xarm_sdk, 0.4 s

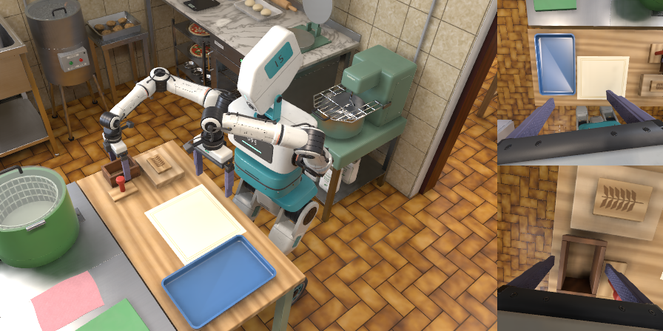R 464 -469 904, 0 0 -100, 15 99 0, 125. L 431 90 1207, 0 0 -100, 0 -100 0, 128. Base. Camera 1121 855 2266, -54 -48 -69, -69 72 4
right.set_servo_cartesian([463.9, -469.0, 904.3, 179.8, 0.2, 171.4])
right.set_gripper_position(830)
left.set_servo_cartesian([430.8, 89.9, 1206.8, 179.9, 0.0, 0.1])
left.set_gripper_position(850)
base.move(0.0, 0.0, 0.0)

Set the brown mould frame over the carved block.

right.set_servo_cartesian([463.9, -469.0, 904.1, 179.8, 0.2, 171.4])
right.set_gripper_position(496)
left.set_servo_cartesian([431.0, 89.8, 1206.9, 179.9, 0.0, 0.1])
